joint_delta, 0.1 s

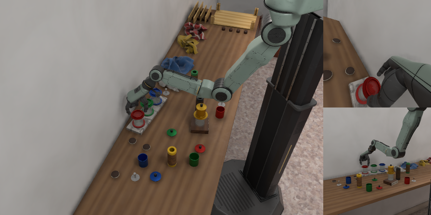R joints 38 20 83 17 -69 -27, 608 -326 977, 0 0 -100, 98 -21 0, 46, tips 19 12 149, 20 101 150, 8 53 79, -13 50 71. Torso joints 822. Base. Camera 902 842 2180, -25 -67 -70, -93 38 -3

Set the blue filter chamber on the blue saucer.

R463484548475477546503t500497500i500502500m500499508r500498507 B500500500
